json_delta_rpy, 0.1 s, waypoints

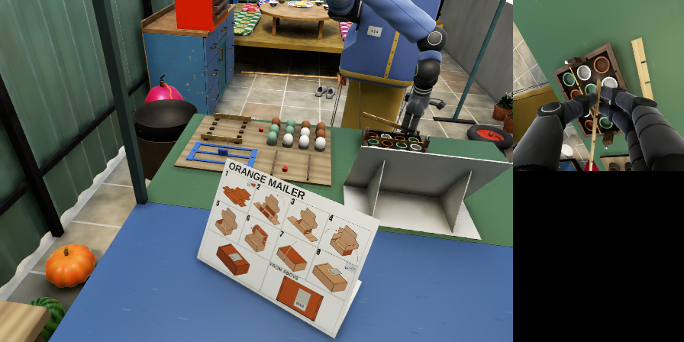R 629 219 963, -27 5 -96, 93 -24 -27, 0, tips 0 -12 176, 15 9 177, -15 8 177. Base. Camera 1977 147 1604, -75 -32 -59, -42 91 3

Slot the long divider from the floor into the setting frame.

{"arm": {"position": {"x": -19.5, "y": 22.1, "z": -1.2}, "rotation": {"roll": -3.3, "pitch": -10.6, "yaw": 14.4}, "thumb": {"thumb_x": 0.0, "thumb_y": 18.6, "thumb_z": -9.0}, "index": {"index_x": 0.0, "index_y": -10.3, "index_z": -4.2}, "middle": {"middle_x": 0.0, "middle_y": -10.8, "middle_z": -4.6}}, "base": {"forward": -0.2, "left": 0.7, "turn_left": 0.0}}
